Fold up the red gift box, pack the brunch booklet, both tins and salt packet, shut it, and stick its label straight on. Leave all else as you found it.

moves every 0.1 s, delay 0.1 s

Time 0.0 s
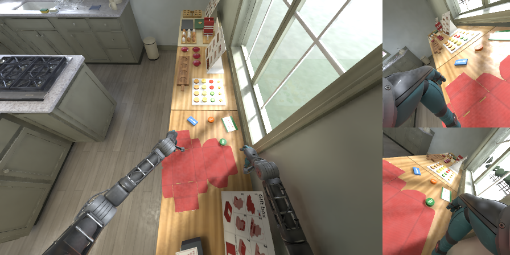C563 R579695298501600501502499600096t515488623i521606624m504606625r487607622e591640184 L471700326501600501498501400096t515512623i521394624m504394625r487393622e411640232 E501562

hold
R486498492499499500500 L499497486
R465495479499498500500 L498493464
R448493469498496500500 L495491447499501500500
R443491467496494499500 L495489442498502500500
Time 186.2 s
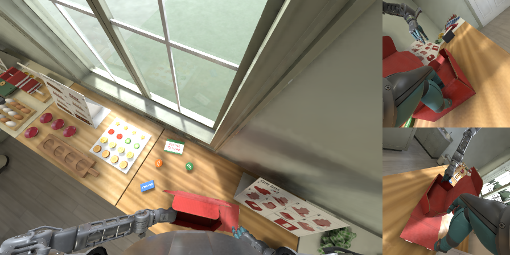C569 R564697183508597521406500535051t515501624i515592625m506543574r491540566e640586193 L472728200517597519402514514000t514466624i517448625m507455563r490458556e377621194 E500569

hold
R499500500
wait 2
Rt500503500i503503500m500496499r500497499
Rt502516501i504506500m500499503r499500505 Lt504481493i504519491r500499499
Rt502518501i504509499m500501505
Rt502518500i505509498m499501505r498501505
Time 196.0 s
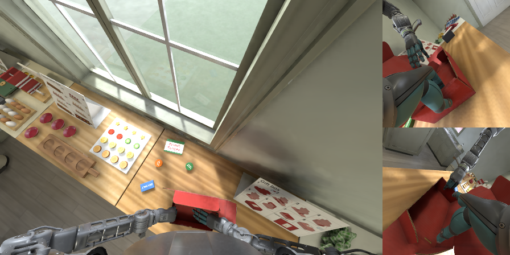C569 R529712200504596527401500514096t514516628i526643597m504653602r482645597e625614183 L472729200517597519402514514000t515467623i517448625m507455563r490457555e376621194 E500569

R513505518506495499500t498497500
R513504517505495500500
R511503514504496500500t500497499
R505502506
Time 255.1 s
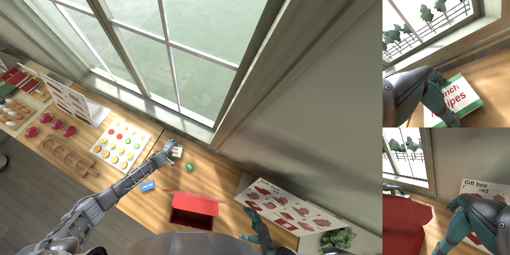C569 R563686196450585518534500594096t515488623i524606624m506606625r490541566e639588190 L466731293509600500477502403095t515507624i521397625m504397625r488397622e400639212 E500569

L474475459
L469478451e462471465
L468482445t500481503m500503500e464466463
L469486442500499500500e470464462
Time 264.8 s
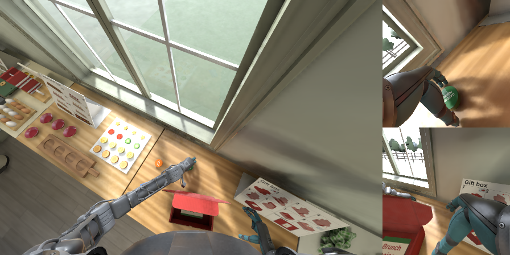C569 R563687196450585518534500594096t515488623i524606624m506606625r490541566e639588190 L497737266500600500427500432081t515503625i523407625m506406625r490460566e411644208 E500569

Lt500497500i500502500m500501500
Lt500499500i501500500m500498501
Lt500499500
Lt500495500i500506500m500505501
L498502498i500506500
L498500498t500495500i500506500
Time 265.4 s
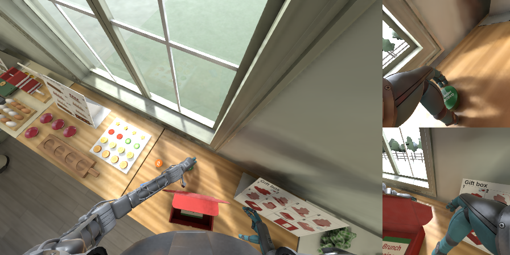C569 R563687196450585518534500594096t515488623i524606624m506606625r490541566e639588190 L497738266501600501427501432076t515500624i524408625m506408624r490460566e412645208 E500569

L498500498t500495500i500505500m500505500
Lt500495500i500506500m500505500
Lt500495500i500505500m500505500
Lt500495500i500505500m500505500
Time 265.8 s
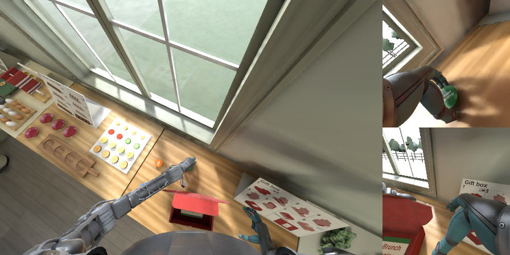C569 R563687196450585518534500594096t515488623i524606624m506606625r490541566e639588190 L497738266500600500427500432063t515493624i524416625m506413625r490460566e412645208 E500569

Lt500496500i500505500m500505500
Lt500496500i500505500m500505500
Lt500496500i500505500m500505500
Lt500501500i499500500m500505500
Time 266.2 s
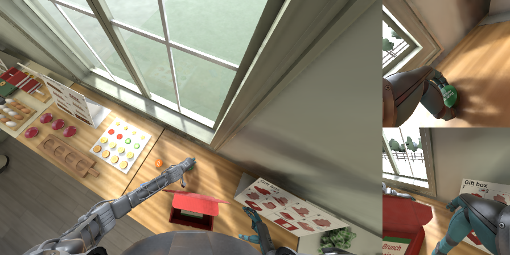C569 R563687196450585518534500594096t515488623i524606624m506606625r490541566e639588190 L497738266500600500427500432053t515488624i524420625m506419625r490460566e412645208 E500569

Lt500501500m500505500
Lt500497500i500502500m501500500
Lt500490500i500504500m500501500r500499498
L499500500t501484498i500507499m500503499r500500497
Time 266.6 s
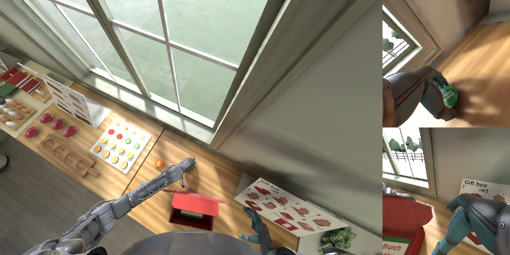C569 R563687196450585518534500594096t515488623i524606624m506606625r490541566e639588190 L497738266500600500427500432052t515489624i524421625m506423625r490460566e411645208 E500569

L499495500t501485498i499508499m500506498r500500497
L499488500500500498500t501485498i499510499m500508498r500500497
L496480501499499495500r500500497
L489476501498498492500r500500497
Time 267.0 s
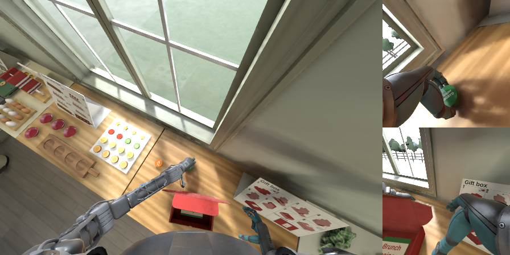C569 R563687196450585518534500594096t515488623i524606624m506606625r490541566e639588190 L496734266502600500427501431049t515486624i524422625m506423625r490460562e407643208 E500569

L477473501498498488500i499509499r500499497
L465471499497498485500
L452470494496497483500r500499497
L445472488496496481500
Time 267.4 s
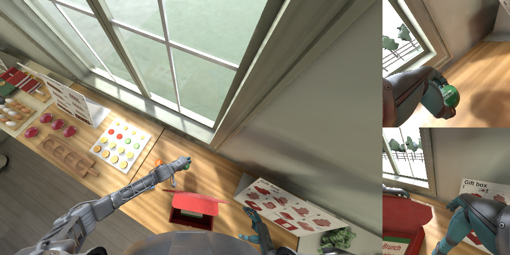C569 R565686200450585518534500594096t515488623i524606624m506606625r490541566e641587194 L489723270517598497430510429049t515486624i524422625m506423625r490459559e396635213 E500569

L441477480496496481500
L441480473495496483500r500499499
L446484464495496486500
L453487454496496488500e476463485
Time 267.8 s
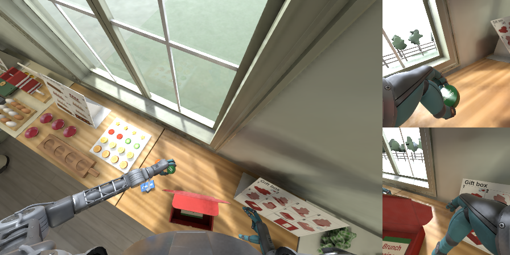C569 R563687196450584518534500594096t515488623i524606624m506606625r490541566e639588190 L464713258543590493438523425049t515486624i524422625m506423625r490458557e371615210 E500569

L464491444496497491500
L475494439497497494500
L492496437497497497500
L508498436497497500500
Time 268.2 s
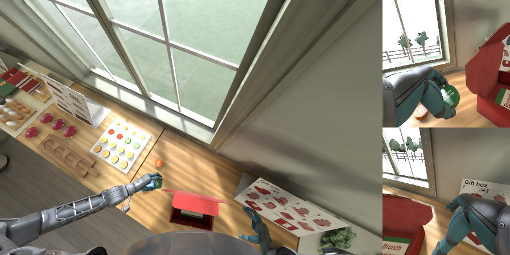C569 R563687196450584518534500594096t515488623i524606624m506606625r490541566e639588190 L448708235555583491446527420049t515486624i524422625m506423625r490458556e363601202 E500569

L525500441499497504500
L537502448499497507500
L539502462499498508500
L534502477500499508500
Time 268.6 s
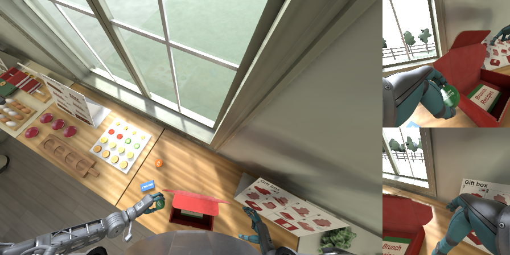C569 R563687196450585518534500594096t515488623i524606624m506606625r490541566e639588190 L457708210552585491450522416049t515486624i524422625m506423625r490458556e364602189 E500569

L530502484501499507500e520513461
L530502485501499507500e525511457
L530502489501499507500e531510453
L530502492501499508500e530511465
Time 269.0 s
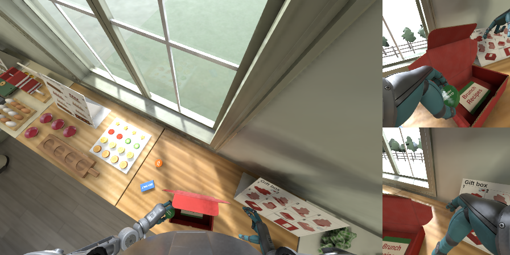C569 R563686196450585518534500594096t515488623i524606624m506606625r490541566e639588190 L470709202542590493450517415049t515486624i524422625m506423625r490458556e373607171 E500569

L530502494502499509500e524515483
L533503494502500510500e522520493
L544505495502500513500e533530494
L558507498503500518500e552538491
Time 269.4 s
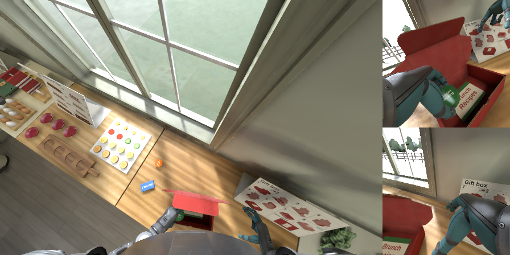C569 R563687196450585518534500594096t515488623i524606624m506606625r490541566e639588190 L483710199530595495449512415049t515486624i524422625m506423625r490458556e385614160 E500569

L562508502503501519500e564537490
L555510505503501518500e566530492
L534508506502501512500
L514503503501501505500
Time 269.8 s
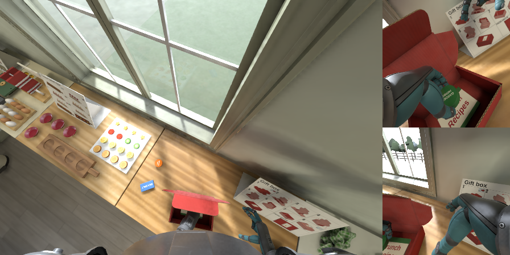C569 R565686200450585518534500594096t515488623i524606624m506606625r490541566e641587194 L509713204504600499448502415049t515486624i524422625m506423625r490458556e412628161 E500569

hold
hold
hold
hold
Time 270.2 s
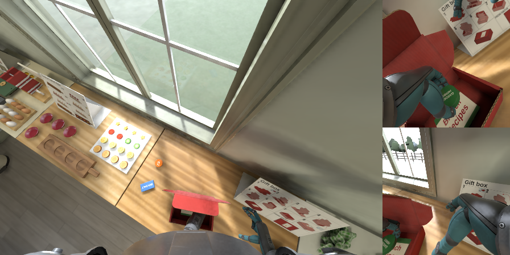C569 R563687196450585518534500594096t515488623i524606624m506606625r490541566e639588190 L510715200500600500447500415049t515486624i524422625m506423625r490458556e415631157 E500569

L499513501
L499526501
L499531501
L499531500
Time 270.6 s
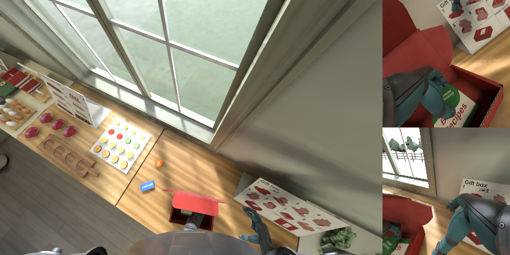C569 R563687196450585518534500594096t515488623i524606624m506606625r490541566e639588190 L510720200500600500447500415049t515486624i524422625m506423625r490458556e417632158 E500569

L499528500
L500523500
L500516500
L500511500
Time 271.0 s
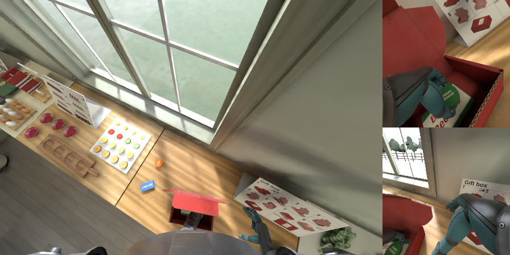C569 R563687196450585518534500594096t515488623i524606624m506606625r490541566e639588190 L510733200500600500447500415049t515486624i524422625m506423625r490458556e421636161 E500569

L500506500
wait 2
Lt501492500i500504500m500503500
Lt501500500i501500500m500500501
Lt500502500i500498500m500498500
Lt500504500i500495500m500495500
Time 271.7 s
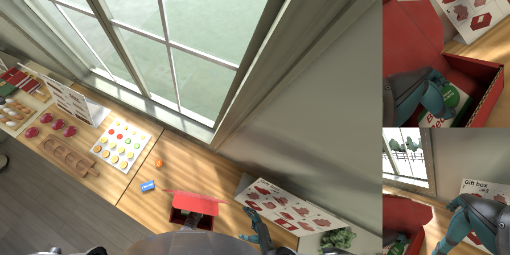C569 R563687196450585518534500594096t515488623i524606624m506606625r490541566e639588190 L510735200500600500447501415051t515488625i524422625m506423625r490458556e422637162 E500569

Lt500508500i499490500m500489500r500501502
Lt500509500i499488500m500488500r500501505
Li499489500m500489500r500501505
L499502500t500502500m500492500r500501506
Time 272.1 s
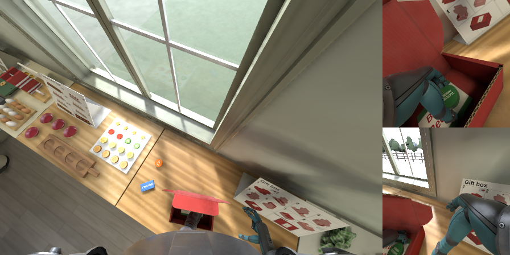C569 R563687196450585518534500594096t515488623i524606624m506606625r490541566e639588190 L510735200500600500447501415068t515496625i523413625m506413625r490459560e422636162 E500569

L499498500t500498500r500501505
L499491500t500496500i500502500m500502501
L493482500497499499500t500490500i500507500m500508500r500500499
L483474500492499495500t501486500i500509501m500511500r500500497
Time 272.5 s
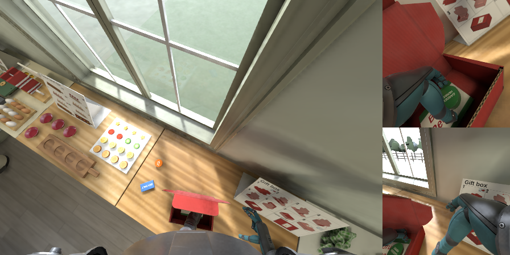C569 R563687196450585518534500594096t515488623i524606624m506606625r490541566e639588190 L510732200500600500447500415070t515494625i523409625m506410625r490460565e421636162 E500569

L468470502487500491500t500502500i501501500m500500501r500500501
L453470504485500489500m500496501
L444472506484500489500m500496500
L440475508484500489500
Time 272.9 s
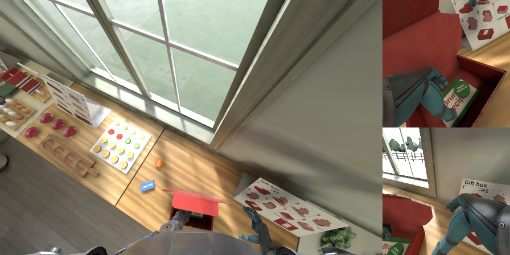C569 R563687196450585518534500594096t515488623i524606624m506606625r490541566e639588190 L494720200514597481447491416065t515493625i524413625m506412626r490460565e401630165 E500569

L444479511487500490500e434465556
L449483513490500492500e445464566
L452487514491500494500e458462565
L449489519493500496500e467457555
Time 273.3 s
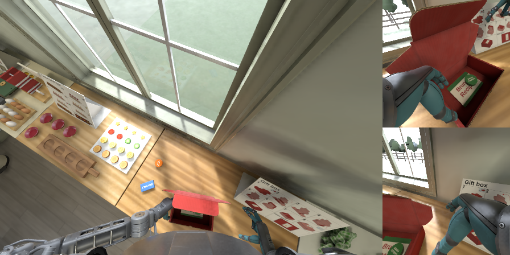C569 R563686196450585518534500594096t515488623i524606624m506606625r490541566e639588190 L469710205527589463444483419067t515494625i524412625m506412625r490460566e368611195 E500569

L447490524495499497500e474454543
L451492530e482459532
L458495534e489468523
L465498539502500502500e493476520
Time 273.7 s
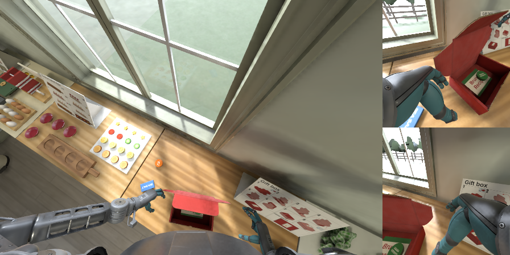C569 R563687196450584518534500594096t515488623i524606624m506606625r490541566e639588190 L450707215529586459445480419067t515494625i524412625m506412625r490460566e361597207 E500569

L470503547505500504500e497484522
L476507554508501505500e501493523
L486511558511501507500e506502528
L495515560513500510500e510510531
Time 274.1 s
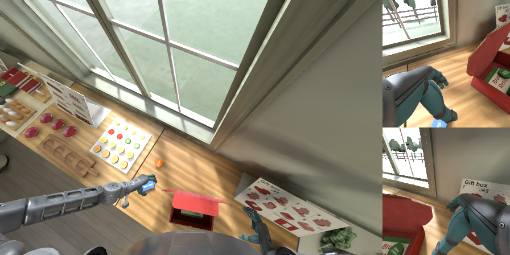C569 R563687196450585518534500594096t515488623i524606624m506606625r490541566e639588190 L438708236524591466445484418067t515494625i524412625m506412625r490460566e360589216 E500569

L504518561515500511500e515517534
L509521557517500512500e519523533
L513524552518500512500e523528529
L513523542516500511500e524529523
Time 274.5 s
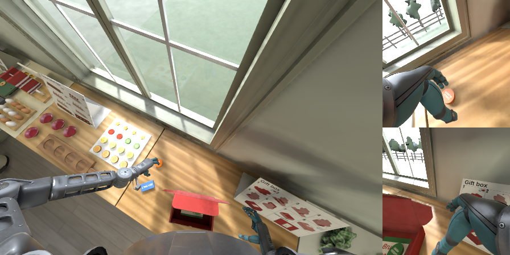C569 R563686196450585518534500594096t515488623i524606624m506606625r490541566e639588190 L439717262508599489447495415067t515494625i524412625m506412625r490460566e366596230 E500569

L509514523509500507500e515518512
L503504507
L499500500501500501500
hold
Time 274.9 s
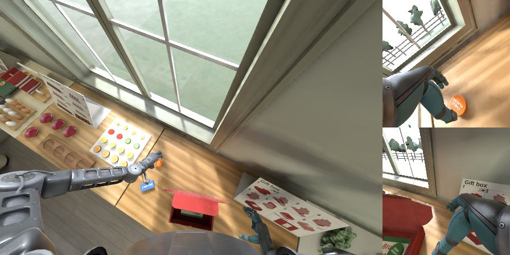C569 R563686196450585518534500594096t515488623i524606624m506606625r490541566e639588190 L441722272500600500447500415067t515494625i524412625m506412625r490460566e372604236 E500569

hold
hold
L500502500t500501500i500499500m500499500
L500512499t500505500i500495500m500494500
L499522498t500505500
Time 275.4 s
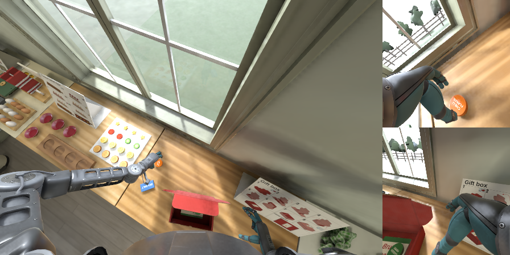C569 R563686196450585518534500594096t515488623i524606624m506606625r490541566e639588190 L441722271500600500447500415068t515495625i524412625m506412625r490460566e372604236 E500569

L498526497
L498523498m500499500
L499518499
L500514500
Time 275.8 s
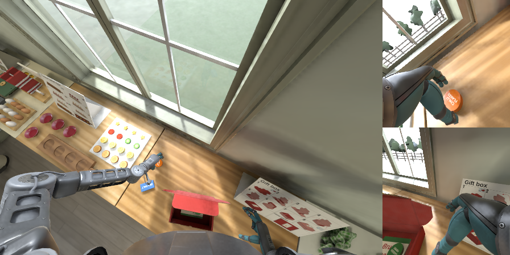C569 R563686196450585518534500594096t515488623i524606624m506606625r490541566e639588190 L441733271500600500447500415078t515499625i524407625m506407625r490460566e377612235 E500569

L500513500
L499512500
L500507499
L500503499
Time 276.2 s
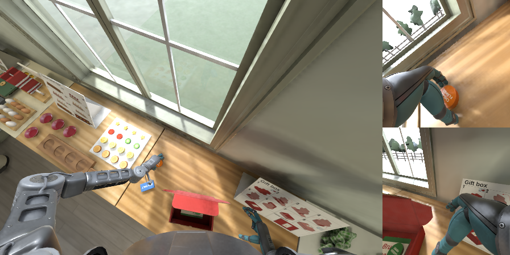C569 R563686196450585518534500594096t515488623i524606624m506606625r490541566e639588190 L441738271500600501447501415077t515499625i524407625m506408625r490460566e379615235 E500569

hold
hold
L499501499t500496500i500505500m500505501
L499499499
Lt500496500i500505500
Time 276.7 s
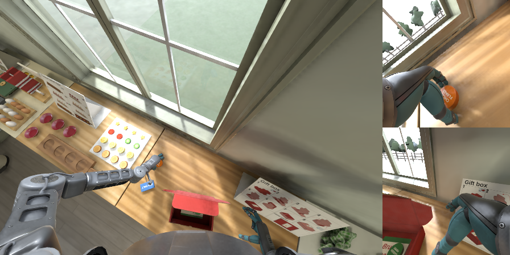C569 R563686196450585518534500594096t515488623i524606624m506606625r490541566e639588190 L441738271500600501447501415073t515498625i524410625m507409625r490460566e379615235 E500569

L500500499t500496500i500505500m500505500
Lt500496500i500505500m500505500
Lt500496500i500505500m500505500
Lt500496500i500505500m500505500
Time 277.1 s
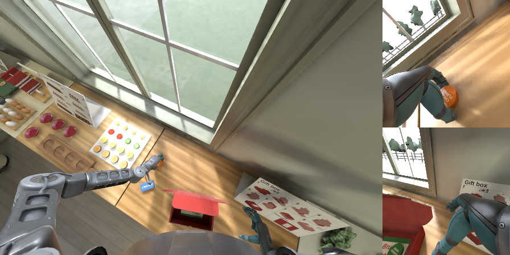C569 R563686196450585518534500594096t515488623i524606624m506606625r490541566e639588190 L441738271500600500447500415061t515492625i524417625m506415625r490460566e379615235 E500569

Lt500496500i500505500m500505500
Lt500496500i500505500m500505500
Lt500496500i500505500m500505500
Lt500496500i500502500m500505500
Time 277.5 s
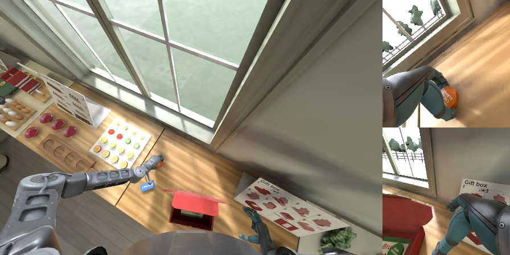C569 R563686196450585518534500594096t515488623i524606624m506606625r490541566e639588190 L441738271500600500447500415052t515489625i524422625m506421625r490460566e379615235 E500569

Lt500501500i499500500m500505500
Lt500499500i500501500m500501500
L500499500t500493499i500504499m500503499r500500499
L500495499t501486499i500507499m500505499r500500497
L500489499t501484498i499507499m500506498
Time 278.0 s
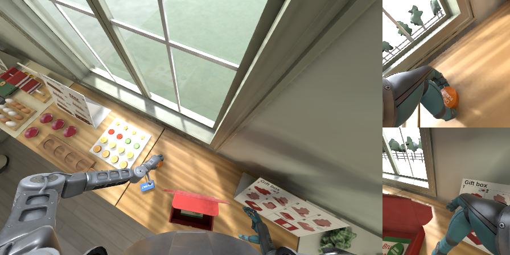C569 R563686196450585518534500594096t515488623i524606624m506606625r490541566e639588190 L441738270500600500447500415051t515489624i524423625m506423626r490460566e379615235 E500569

L499484496i499507499r500500497
L498480491t501484498i499509499m500508498r500500497
L497475483t501485498
L496471475r500500497
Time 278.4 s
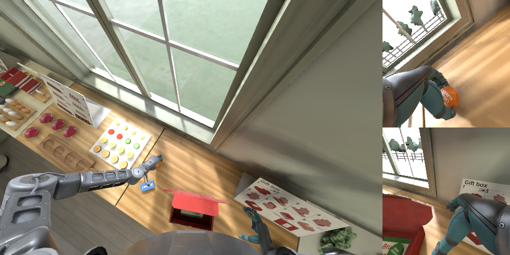C569 R563686196450585518534500594096t515488623i524606624m506606625r490541566e639588190 L441731268500600500447500415049t515487624i524423625m506423625r490460562e375610234 E500569

L495469463
L495468454r500499497
L497471447
L500475443
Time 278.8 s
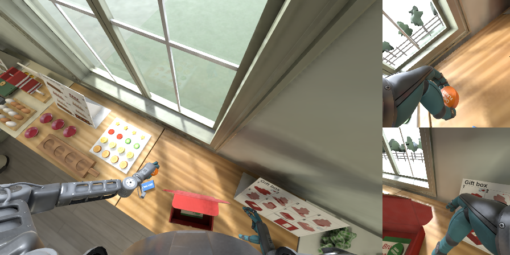C569 R563686196450584518534500594096t515488623i524606624m506606625r490541566e639588190 L439718253500600500447500415049t515487624i524424625m506423625r490459558e366601226 E500569

L505481441r500499499
L511487441
L520493443
L528497446e512526498
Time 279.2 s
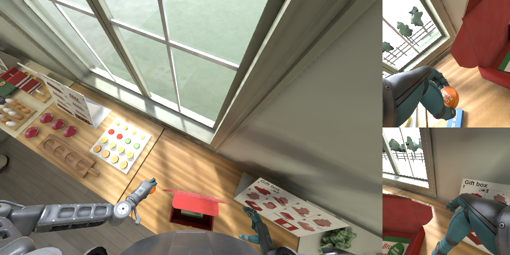C569 R563686196450585518534500594096t515488623i524606624m506606625r490541566e639588190 L440709228500600500447500415049t515487624i524424625m506423625r490458557e362597216 E500569

L538501452e521538503
L547504461
L554506470
L558506480
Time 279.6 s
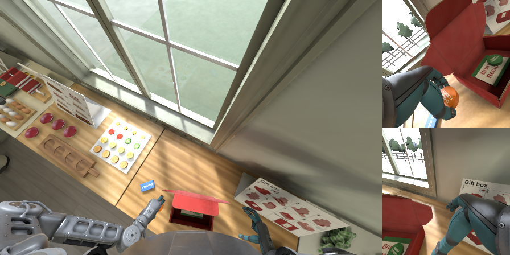C569 R563687196450585518534500594096t515488623i524606624m506606625r490541566e639588190 L456709208500600501448500415049t515488624i524424625m506423625r490458556e371613216 E500569

L560507490
L560507496e546540502
L553509502e544532503
L543510505e536522502
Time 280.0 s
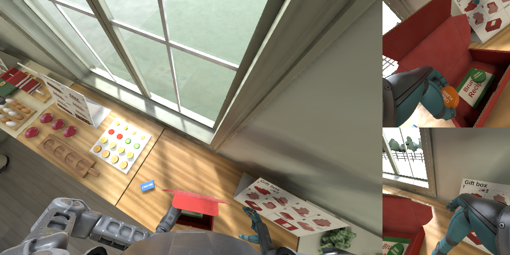C569 R563687196450585518534500594096t515488623i524606624m506606625r490541566e639588190 L482712202500600500448500415049t515488624i524424625m506423625r490458556e390633215 E500569

L524506504
L508502501
hold
hold
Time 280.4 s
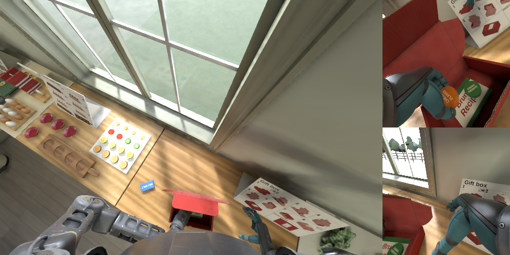C569 R565686200450585518534500594096t515488623i524606624m506606625r490541566e641587194 L496714208500600500448500415049t515487624i524424625m506423625r490458556e402638220 E500569

L500513500
L500526500
L500531500
L500531500
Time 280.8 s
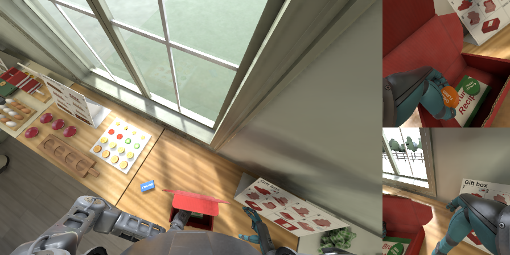C569 R563687196450585518534500594096t515488623i524606624m506606625r490541566e639588190 L494720203500600500447500415049t515487624i524424625m506423625r490458556e401640215 E500569

L499528500
L500523500e509505501
L500516500e508504502
L500511501
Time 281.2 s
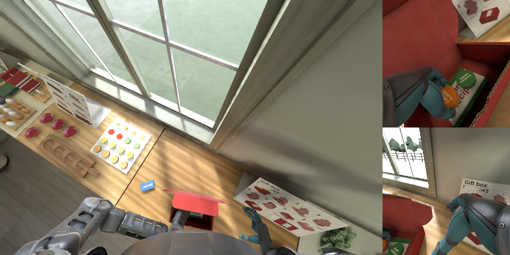C569 R563687196450585518534500594096t515488623i524606624m506606625r490541566e639588190 L494733203500600500447500415049t515487624i524424625m506423625r490458556e406642214 E500569

hold
L499502499
hold
hold
Lt501492500i499504500m500503500
